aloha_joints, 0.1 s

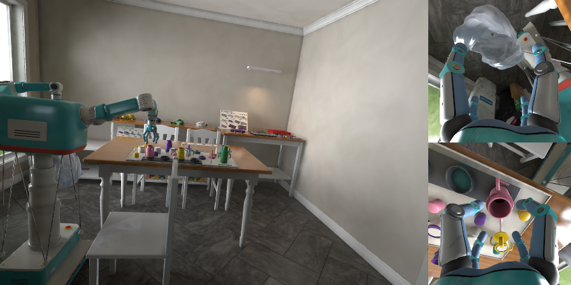R joints 68 120 -79 112 108 -72 -64, 301 -569 144, -1 1 -100, 35 94 0, 74, tips 0 -44 123, 44 0 123, 0 44 123, -44 0 123. L joints 98 52 -65 110 -73 98 -9, 397 135 247, 0 0 -100, 0 -100 0, 126, tips 0 73 123, 73 0 123, 0 -73 123, -73 0 123. Torso joints 357. Base. Camera -1403 -840 509, 98 -12 -19, -10 -99 12
[1.714, 0.911, -1.127, 1.923, -1.266, 1.707, -0.154, 1.00, 0.000, 0.073, 0.123, 0.073, 0.000, 0.123, 0.000, -0.073, 0.123, -0.073, 0.000, 0.123, 1.181, 2.093, -1.386, 1.951, 1.884, -1.262, -1.124, 0.58, 0.000, -0.044, 0.123, 0.044, 0.000, 0.123, 0.000, 0.044, 0.123, -0.044, 0.000, 0.123, 0.357, 0.000, 0.000, 0.000]

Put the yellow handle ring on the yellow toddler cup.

[1.714, 0.910, -1.127, 1.922, -1.267, 1.707, -0.155, 1.00, 0.000, 0.073, 0.123, 0.073, 0.000, 0.123, 0.000, -0.073, 0.123, -0.073, 0.000, 0.123, 1.204, 1.966, -1.310, 1.893, 1.864, -1.342, -0.933, 0.59, 0.000, -0.044, 0.123, 0.044, 0.000, 0.123, 0.000, 0.044, 0.123, -0.044, 0.000, 0.123, 0.357, 0.000, 0.000, 0.000]
